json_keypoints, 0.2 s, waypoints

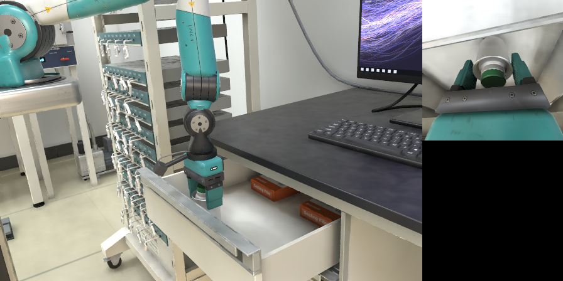R 530 -252 694, 0 0 -100, 0 100 0, 67. Camera 135 -956 1093, 49 82 -31, 84 -53 -8
{"arm": {"points": [529.6, -252.7, 814.4, 529.4, -296.2, 694.4, 529.6, -208.8, 694.5]}}

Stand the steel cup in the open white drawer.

{"arm": {"points": [529.5, -252.7, 803.3, 529.5, -288.6, 683.3, 529.5, -216.7, 683.3]}}
